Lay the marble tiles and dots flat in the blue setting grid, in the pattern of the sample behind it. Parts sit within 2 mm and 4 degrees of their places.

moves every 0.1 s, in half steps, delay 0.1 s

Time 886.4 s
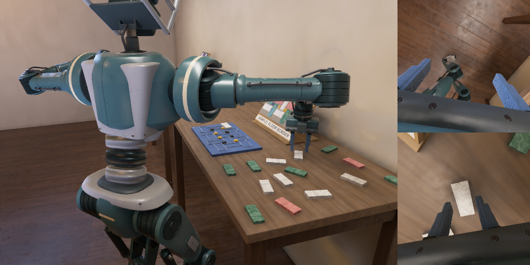C521 R591615498500600502595501469041e580540426 L393586572499600500586501551110e334549530

R500518500
R500512500
R500508500
hold
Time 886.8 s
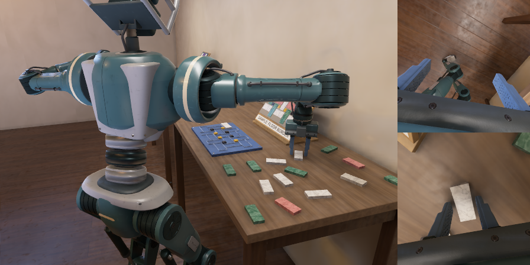C521 R591618498500600502595501469041e580540426 L393586572499600500586501551110e334549530

hold
R500500500500500500460
hold
hold
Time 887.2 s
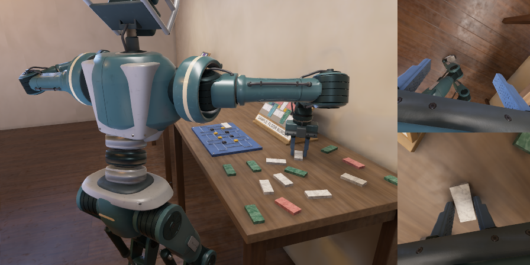C521 R591618498500600502595501469030e580540426 L393586572499600500586501551110e334549530

R500502500
hold
hold
R500490500
R496478501500498500500
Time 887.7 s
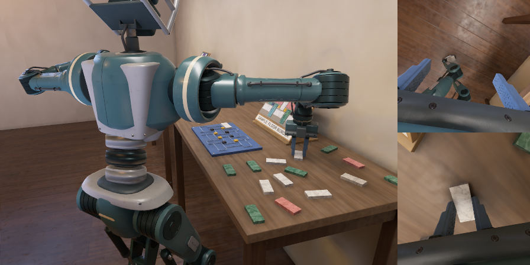C521 R591617498500600502595501469029e580540426 L393586572499600500586501551110e334549530

R479466512500490500500
R456462526500480500500e501484513
R427468543500474500500e505482534
R410480551500470500500e506482550
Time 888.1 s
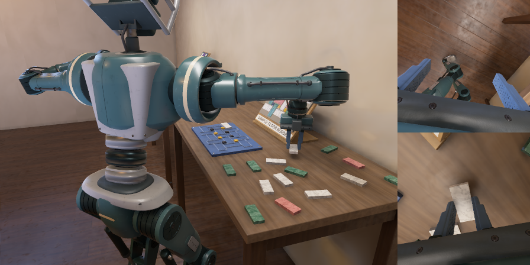C521 R582610503500600502598500481029e580538429 L393586571499600500586501551110e334549530

R402490554500470500500e505484565
R401496556500470500500
R399498556499470501500
R400502555500468503500
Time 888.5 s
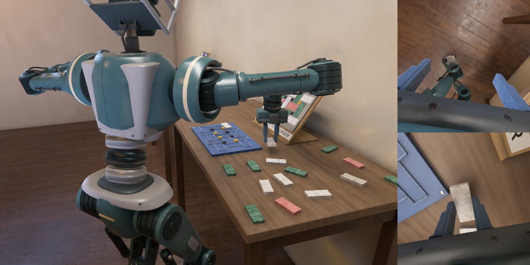C521 R561609514500600501600500503029e581535444 L393586572499600500586501551110e334549530

R409504549501468501500
R422506543501470501500
R444506532501476501500e488492554
R467506518500484500500e492496532
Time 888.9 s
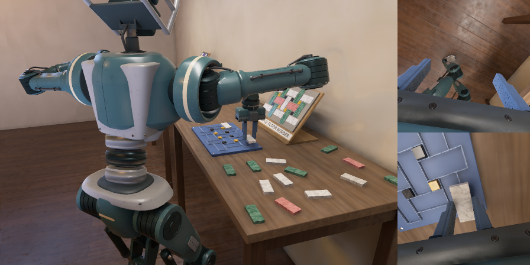C521 R545610523499600501597500524029e579534459 L393586572499600500586501551110e334549530

R487502510500492500500e497500514
Re500502503
R500500500
hold
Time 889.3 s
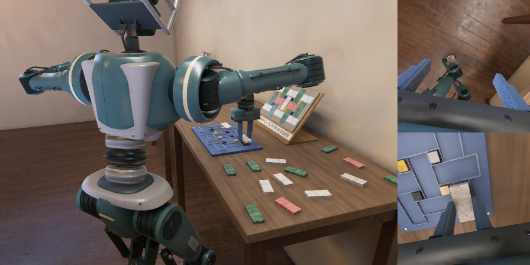C521 R543611524499600501596500527029e578534461 L393586572499600500586501551110e334549530

R500500500
R501508499
R501516499
R500518500
R500514500
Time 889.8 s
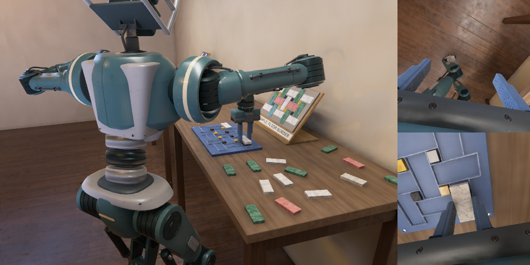C521 R543613524499600501596500527029e578535462 L393586572499600500586501551110e334549530

R500510500
R500506500
hold
R500500500500500500510
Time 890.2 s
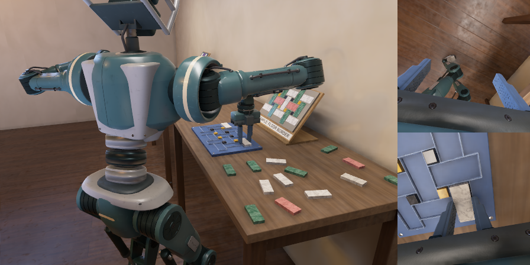C521 R543615524499600501596500527029e578536462 L393586572499600500586501551110e334549530

R500500500500500500508
hold
hold
hold
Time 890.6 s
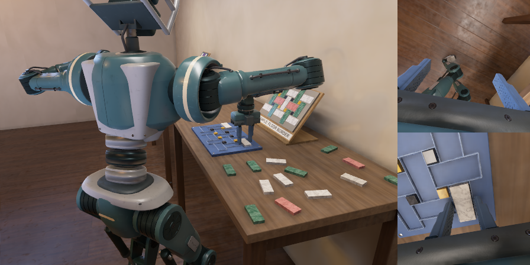C521 R543615524500600501596500527037e578536462 L393586572499600500586501551110e334549530

hold
R500490500
R503480497501498501504
R510476479503486500500
R522480454501474499500
R534486426499466499500
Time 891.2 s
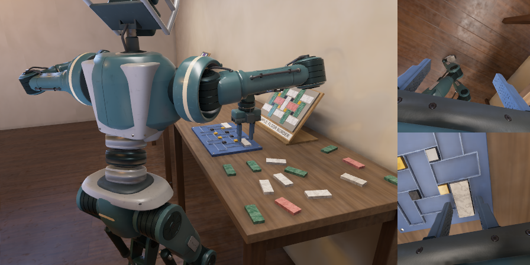C521 R544611521499600502594500534041e580535455 L393586572499600500586501551110e334549530

R544490407499462499500
R548494398500460500500
R547498399500460500500
R546500397497460500500
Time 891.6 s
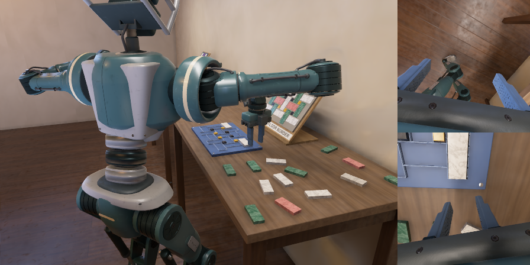C521 R553609502499600503581499558041e580538429 L393586571499600500586501551110e334549530

R546500397497460500500
R547500396499460499500
R548500395499460499500
R547500396497460500500e431542386
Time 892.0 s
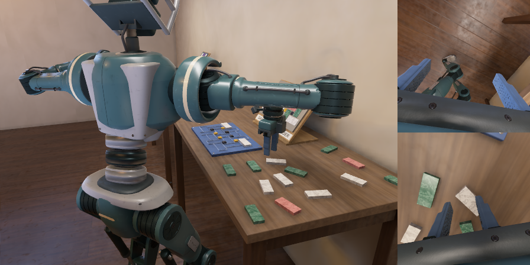C521 R563609481500600503561498579041e571544402 L393586572499600500586501551110e334549530

R546502397497460500500e424544398
R546502397500460500500
R546500397499460499500
R544502396497460500500e422518436
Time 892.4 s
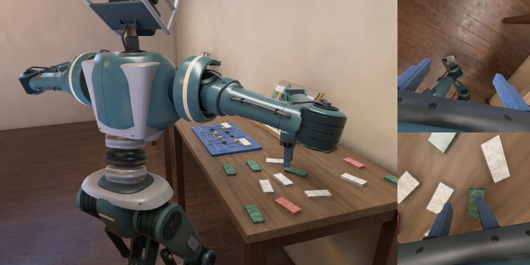C521 R573610459500600503536497593041e554552382 L393586572499600500586501551110e334549530

R546506397497458500500e427514448
R541512407499458501500e438506459
R537514420500460500500e451502472
R525516445500468500500
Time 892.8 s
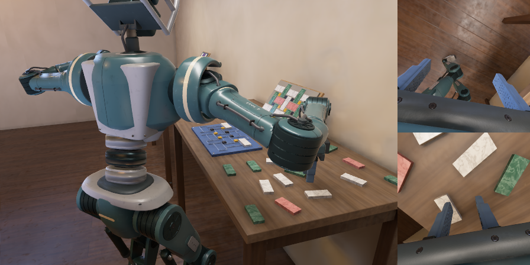C521 R582612439500600503508497600041e540554373 L393586571499600500586501551110e334549530

R515514466499476499500
R506508486
hold
R500500500500500500500
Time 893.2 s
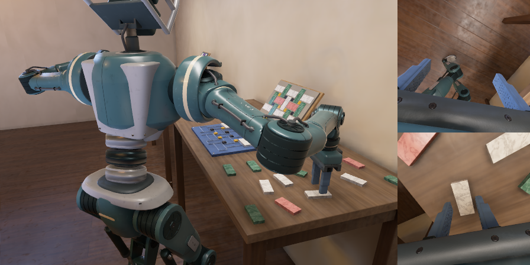C521 R584614433500600503493497600041e538553372 L393586572499600500586501551110e334549530

R500500500
hold
R500502500
R500510500
R500518503
R500520503
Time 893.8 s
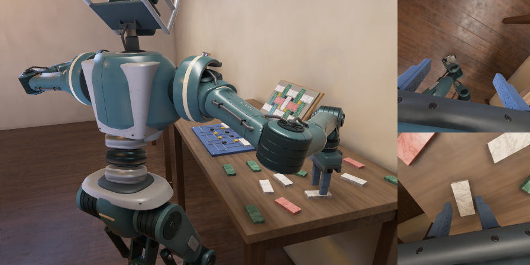C521 R585616433500600503494497600041e538553372 L393586572499600500586501551110e334549530

R499516501
R499512499
R500508500
hold
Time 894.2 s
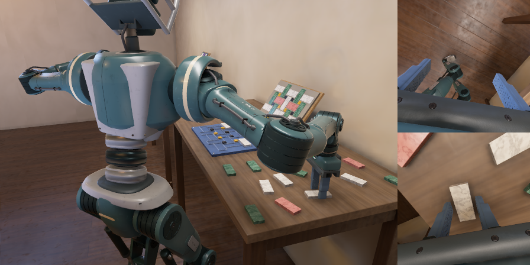C521 R584619433500600503494497600041e538553373 L393586572499600500586501551110e334549530

hold
R500500500500500500460
hold
hold
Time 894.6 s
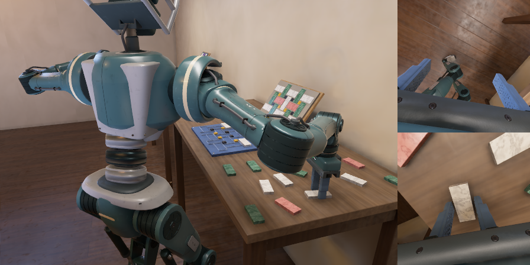C521 R584619433500600503494497600030e539553373 L393586572499600500586501551110e334549530

hold
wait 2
R500490500e497508500
R497476503500502500500
R487466521500510500500
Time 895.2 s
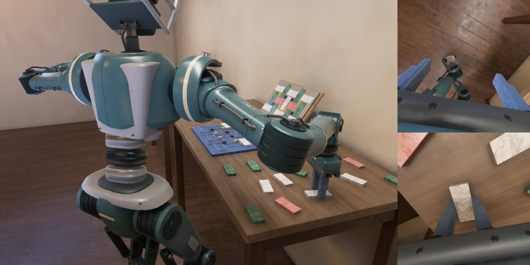C521 R584617433500600503494497600029e538554372 L394586571499600500586501551110e334549530

R474464542500522500500
R461470566500530500500e534502520
R451480584500534500500e550504532
R445490590500536500500
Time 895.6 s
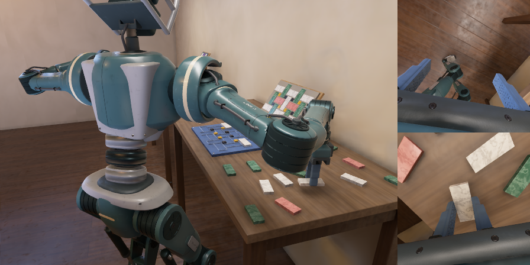C521 R578611443500600502510498599029e545554376 L393586572499600500586501551110e334549530

R442496590500538500500
R439498590500538500500
R438500588503536500500
R436500587503536500500
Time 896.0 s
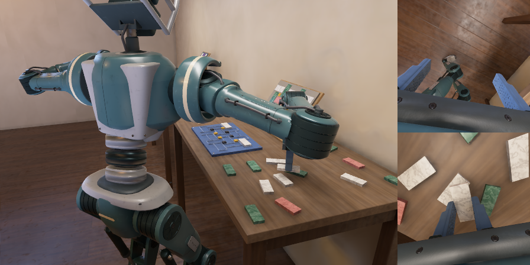C521 R565610462500600501536499593029e560549388 L393586571499600500586501551110e334549530

R435500585503538500500
R434500587501538501500
R432500585501536501500
R431500584501536501500e550456635
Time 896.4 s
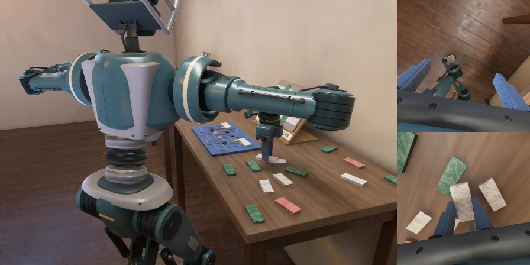C521 R552610480500600501559499581029e576542412 L394586572499600500586501551110e334549530

R431498584501538501500e536452646
R429498582503538500500e519462649
R428500581501538501500e506474642
R424500579501538501500
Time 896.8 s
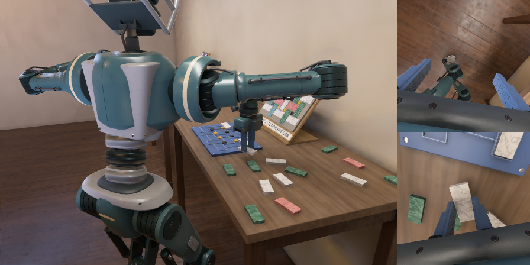C521 R537609496500600501578499562029e581534442 L393586572499600500586501551110e334549530

R425500578501538501500
R431504570501536501500
R438506560501534501500
R457508542500528500500e475498569
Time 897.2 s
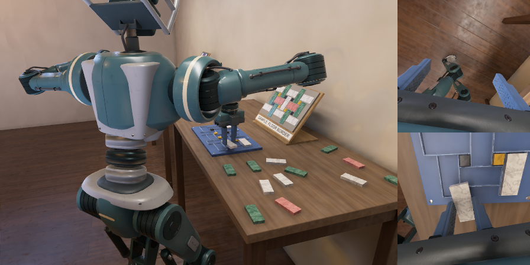C521 R522610512499600500592500540029e576533467 L393586572499600500586501551110e334549530

R474506525500520500500
R490502510501512501500
R497500503
hold
